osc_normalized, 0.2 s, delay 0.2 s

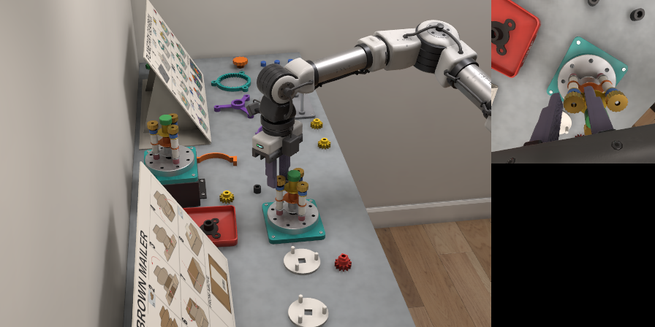R 707 -232 924, -1 0 -100, -75 -66 0, 29. Base. Camera 900 930 1740, -9 -83 -55, -99 12 -3

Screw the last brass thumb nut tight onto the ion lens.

[0.007, 0.008, 0.000, 0.000, 0.000, 0.492, 0.47, 0.000, 0.000, 0.000]
